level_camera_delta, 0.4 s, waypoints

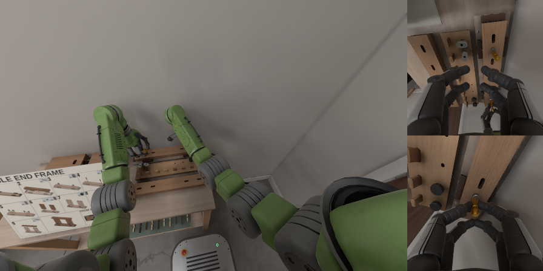R -86 648 505, 17 98 12, -53 0 85, 5, tips 19 -10 146, 18 11 145, -18 4 143, -18 -6 144. L -313 591 407, 21 98 1, -4 -1 100, 19, tips 19 18 146, 18 -18 146, -18 -18 146, -18 18 146. Base. Camera 1588, 0 75 66, 100 0 0

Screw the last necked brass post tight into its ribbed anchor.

R504501497500538500495t499516492i500477489m500482490r500518490 L500500500i500500500m500500500r500500500 B500500500
